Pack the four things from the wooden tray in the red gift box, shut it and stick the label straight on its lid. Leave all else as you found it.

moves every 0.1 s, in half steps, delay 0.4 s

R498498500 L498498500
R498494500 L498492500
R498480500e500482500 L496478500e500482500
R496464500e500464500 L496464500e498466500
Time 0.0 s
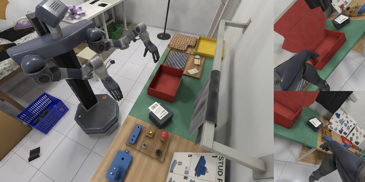C551 R459670385500600500574500433096t515488623i521606624m504606625r487607622l472604602e395672436 L523661466500600500426500567096t515512623i521394624m504394625r487393622l472396602e464662524

R496454500e500456500 L496456500e500458500
R496458500e500460500 L496458500e500460500
R498470500e498468500 L498468500e498468500
R498486500e496484500 L498484500
L498496500
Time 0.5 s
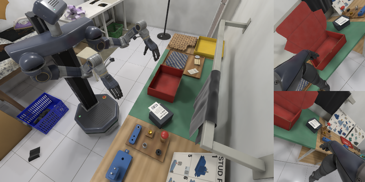C551 R459665385500600500574500433096t515488623i521606624m504606625r487607622l472604602e396668436 L523656466500600500426500567096t515512623i521394624m504394625r487393622l472396602e464657524

hold
hold
hold
R483494479496502498500 L492498490498510500500t500499500i500501500r500501500l500501500
R467490457492506496500 L487502480494520498500i500501500r500503500l500502501
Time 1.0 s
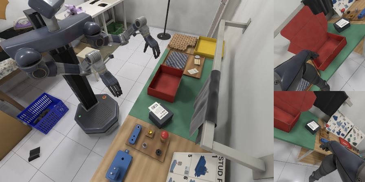C551 R459660385500600500574500433096t515488623i521606624m504606625r487607622l472604602e395661436 L523651466500600500426500567096t515512623i521394624m504394625r487393622l472396602e464651524

R452486436488508492500 L483504471492528498500t500494502i500503501m500502500
R442482424484510491500 L479504467490532500500t500497501m500504500r500503500l500501501
R439482418484512491500e503518478 L479506467490534500500l500502501
R439482416484512491500e507514478 L481506467490534498500t500499500i500503500m500504500r500503500l500501501
R439482416482510491500e507514474 L481506467490534500500t500496501i500503501m500501500r500502500l500502501
R439480418482510491500 L481506467490534500500t500491502i500505501m500501500r500503500l500502501
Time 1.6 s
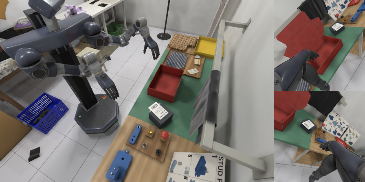C551 R454658377503600495572494431096t515488623i521606624m504606625r487607622l472604602e395664434 L521651462500600496435503576096t515510624i521396625m504394625r488396622l472397603e464653522

R439482418482512491500 L479504467490534500500t500498500i500501500m500501500
R439482416482512491500 L479504467490534500500t500494501i500504500m500503500r500503500l500502501
R439482416484512491500 L481506465490534500500t500503499i500499499m500501500
R439482418484512491500e519502461 L481506465490534500500t500493501i500503501m500503501r500503500l500502501
R439482418482512491500e517502459 L481506467490534498500t500502499i500501500m500503500l500499499
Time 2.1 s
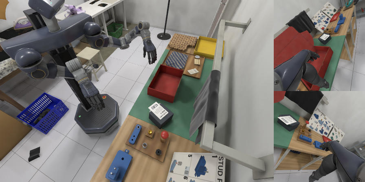C551 R438653354510597479563477426096t515488623i521606624m504606625r487607622l472604602e397669427 L516653453498599487463511592089t515504625i521401626m504399625r488399622l472400604e465657518

R439482418482510491500e520502451 L481506467490534498500t500498500i500502500m500502500r500503500l500503501
R439484416482510491500 L481506467490534500500t500490501i500506501m500503500
R439484416484512491500 L481506467490534500500t500499499i500502499m500504500r500503500l500504502e515500480
R439482416484512491500 L481506465490534500500m500504500
R439482418482512491500 L481506465490534500500t500504499m500504500r500503500l501502501
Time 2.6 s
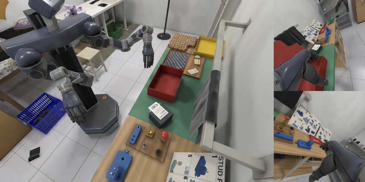C551 R422648330515592462552461424096t515488623i521606624m504606625r487607622l472604602e402670415 L512655443494598479494520598081t515499626i521404626m504402626r488403622l472402606e469660512

R439484418482512491500e504502436 L481506465490532500500t500501500m500501500
R441484416482512489500e502498436 L481506467490532500500t500491501i500505501m500503500r500503500l500502501
R441482416482510489500e498498432 L481506467490534498500t500499500i500502500m500501500l500502501e521488481
R439484418482510491500e494498432 L481506467490534498500t500492500i500506501m500503500r500503500l500503501e522478487
R439484418482512491500 L485504472492528500500t500503499i500501500m500503500l500502501e521484483
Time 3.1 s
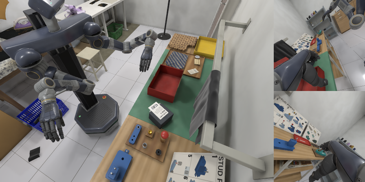C551 R406643306517583447541445427096t515488623i521606624m504606625r487607622l472604602e406670397 L507657434486595473526529592076t515498625i521407625m504407626r488407621l472406607e473661505

R439484416482512489500 L487504478494522500500t500497500i500503500e517492477
R439482416482512489500 L490502488496512500500t500486499i500508499m500505499
R439484418482512491500 Lt500499500i500499500m500501500
R441484418482512491500e480494443 L498498500500500500500t500505500i500497500m500499500
R443484418482512491500e480488443
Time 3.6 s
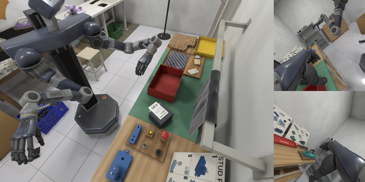C551 R390638283517572433529431433096t515488623i521606624m504606625r487607622l472604602e406669378 L502659425478593470552537577066t515492625i521412626m504411626r488411621l472409609e479658500

R443484418482510491500e476488445 L498498500
R446484422484510491500
R454486437486510494500
R467490453488508496500 Lt500500499
R483494475
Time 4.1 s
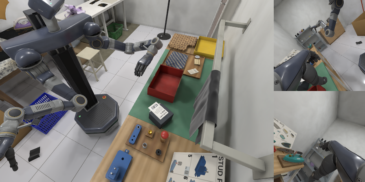C551 R374633259515560421515420442096t515488623i521606624m504606625r487607622l472604602e401667361 L501660423477592470557538573066t515493625i521412626m504412625r488411621l472410609e480658498

hold
hold
R500500502
hold
hold
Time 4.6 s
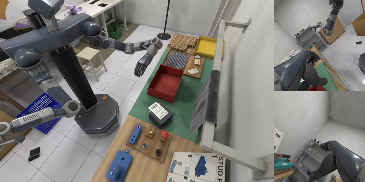C551 R363630243512550414507413450096t515488623i521606624m504606625r487607622l472604602e394665351 L501659423477593470556538573067t515494624i521412626m504412625r488411621l472410609e479658498

hold
L496498502
hold
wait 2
Re492510500
Re470530501
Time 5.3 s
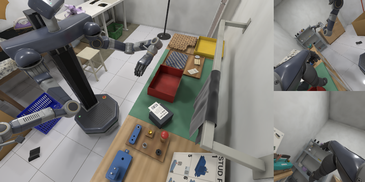C551 R364630243512550414507413451096t515488623i521606624m504606625r487607622l472604602e394665351 L501659423477593470556538573067t515494624i521412626m504412625r488411621l472410609e479658498

Re450544502
Re444544504
Re442540504
Re442536502
Re444530502
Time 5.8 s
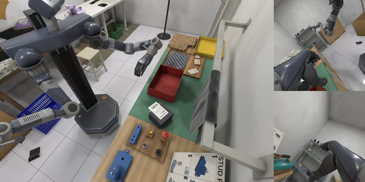C551 R364630243512550414508413451096t515488623i521606624m504606625r487607622l472604602e392668351 L501659423477592470556538573067t515494624i521412626m504412625r488411621l472410609e479658498

Re446526502
Re446522502
Re446518500
Re448514500
Re448512500
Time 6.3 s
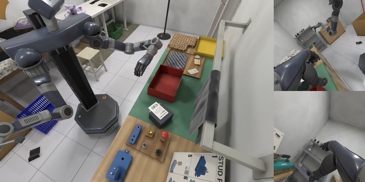C551 R364630243512550414507413450096t515488623i521606624m504606625r487607622l472604602e376678352 L501659423477592470556538573067t515494624i521412626m504412625r488411621l472410609e479658498

Re456508501
hold
hold
hold
B500502500
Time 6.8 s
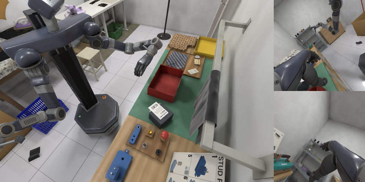C551 R364630243512550414507413450096t515488623i521606624m504606625r487607622l472604602e361683352 L501659423477593470556538573067t515494624i521412626m504412625r488411621l472410609e479658498

B501507501
B502515502
B503523504
B504531505
B505538506
B506544506
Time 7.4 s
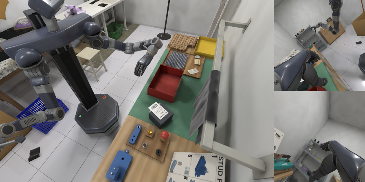C551 R364630244512550414507413450096t515488623i521606624m504606625r487607622l472604602e360684353 L501659424477593470556538573067t515494624i521412626m504412625r488411621l472410609e480658499

B506549507
B507555508
B508560509
B508564510
B508566510
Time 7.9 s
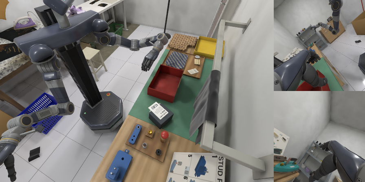C551 R382630256514550415508413451096t515488623i521606624m504606625r487607622l472604602e375684365 L516659438477593470555538574067t515494624i521412626m504412625r488411621l472410609e493658513

B508568510
B508570511
B509570511
B509569510
B509567510
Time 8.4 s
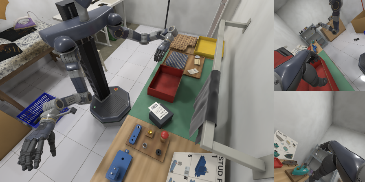C551 R414630278517550415510413451096t515488623i521606624m504606625r487607622l472604602e403684387 L541659465478593469552538576067t515494624i521412626m504412625r488411621l472410609e516658539

B508565510
B508562509
B507558508
B506552508
B506546508
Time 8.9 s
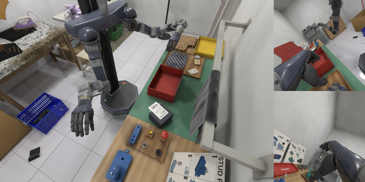C551 R449630306520550416512413452096t515488623i521606624m504606625r487607622l472604602e434684414 L569659498480592468549538578067t515494624i521412626m504412625r488411621l472410609e540658570

B505540506
B504534505
B504527504
B503519503
B501511502
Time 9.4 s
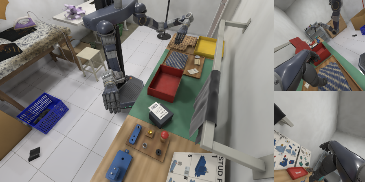C551 R477630329523550416514413452096t515488623i521606624m504606625r487607622l472604602e458684436 L590659525481592467547538580067t515494624i521412626m504412625r488411621l472410609e559658596

hold
hold
hold
hold
hold
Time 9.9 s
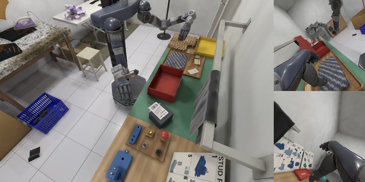C551 R489630339524550417515413452096t515488623i521606624m504606625r487607622l472604602e468684446 L600660536481592467545538580067t515494624i521412626m504412625r488411621l472410609e567658607

hold
hold
hold
E496500
E477501
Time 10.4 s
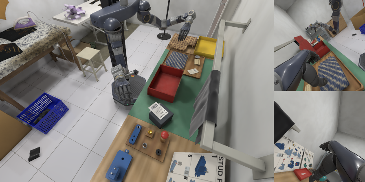C551 R488630339524550417514413452096t515488623i521606624m504606625r487607622l472604602e468684446 L599659536481593467546538581067t515494624i521412626m504412625r488411621l472410609e567658607

E446502
E412504
E387505
E378506
E387505
E412504
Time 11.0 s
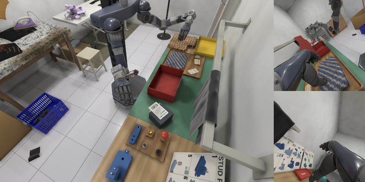C551 R488630339524550417514413452096t515488623i521606624m504606625r487607622l472604602e468684446 L599659536481593467546538581067t515494624i521412626m504412625r488411621l472410609e567658607

E447502
hold
hold
hold
hold
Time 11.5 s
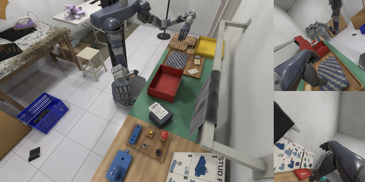C551 R488630339524550417514413452096t515488623i521606624m504606625r487607622l472604602e468684446 L599659536481593467546538581067t515494624i521412626m504412625r488411621l472410609e567658607

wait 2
L512520492
L527546482
L535570477
L535586477
L522594483e495520482
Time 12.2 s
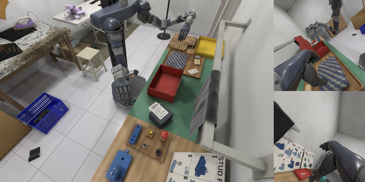C551 R488630339524550417514413452096t515488623i521606624m504606625r487607622l472604602e468684446 L599659536481593467546538581067t515494624i521412626m504412625r488411621l472410609e567658607

L506590491e487522492
L498572497
L496552498
L495532496
L497518495
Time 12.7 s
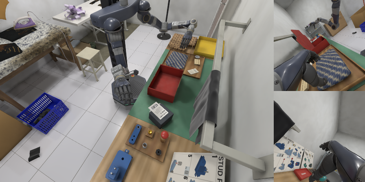C551 R489630339524550417514413452096t515488623i521606624m504606625r487607622l472604602e468684446 L607679530481592467545538580067t515494624i521412626m504412625r488411621l472410609e568662601

L498500497492500503500
L498484501484500508500
L501476504479500512500
L501472504477500513500
L499472503476500514500
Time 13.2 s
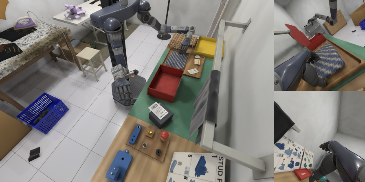C551 R488630339524550417514413452096t515488623i521606624m504606625r487607622l472604602e468684446 L607692529481592467546538580067t515494624i521412626m504412625r488411621l472410609e565666600

L498472501476500514500
L496470498479500512500
L494468494484500508500t500500501
L492468491488500508500e500500500
L488466486490500507500
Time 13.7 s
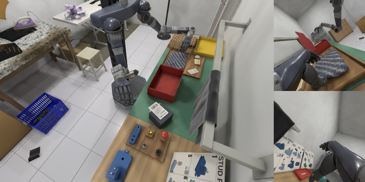C551 R488630339524550417514413452096t515488623i521606624m504606625r487607622l472604602e468684446 L607686529472582450540557571068t515495624i521412626m504412625r488411621l472410609e565668598

L488466482491500504500
L484466477491500504500t500499500
L483468471490500507500
L480472467488500508500
L480486470495500503500
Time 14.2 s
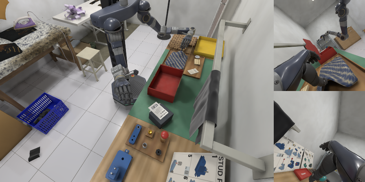C551 R488630339524550417514413452096t515488623i521606624m504606625r487607622l472604602e468684446 L605677527465571439535570562068t515495625i521412626m504412625r488411621l472410609e564669597

L483504475505500497500t500499500i500502500m500501500r500501500l500501500
L489518483513500491500t500497500m500502500
L493530490521500488500t500493500i500506500m500504500r500504500l500503500e503492508
L496536493523500487500t500495500i500506500m500505500r500507500l500506500e505490511
L497534495521500488500t500505500i500502500r500504500l500505500
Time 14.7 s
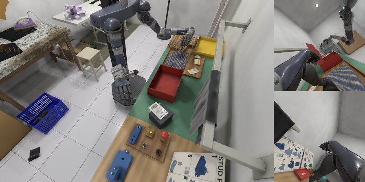C551 R488630339524550417514413452096t515488623i521606624m504606625r487607622l472604602e468684446 L601670519462565434532576556066t515493625i521412626m504412625r488411621l472410609e563672594

L498518501515500490500i500501500m500503500r500503500l500502500
L499510506510500493500t500502500i500503500m500504500r500503500l500503500
L500508507505500497500t500496500i500502500m500501500
L503508508503500498500t501489499i500504500m500501500r500504500l500504500
L503508508503500498500t500500499i500501500m500501500r500504500l500503500
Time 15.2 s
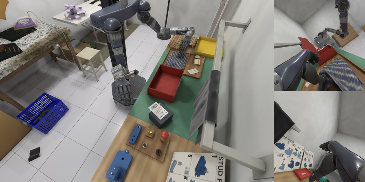C551 R489630339524550417514413452096t515488623i521606624m504606625r487607622l472604602e468684446 L599677516469579446539562568051t515483625i521418626m504417625r488417621l472416609e564670595

L502506506503500498500t500496499i500505499m500504499r500506500l500505500
L502506506503500498500t500500501i500504500m500503500r500503500
L502506506503500498500t500497501i500505500m500505500r500505500l500505500
L503506508503500498500t500497500i500505500m500504500
L501506509503500498500t500496500i500505500m500505500r500505500l500505500
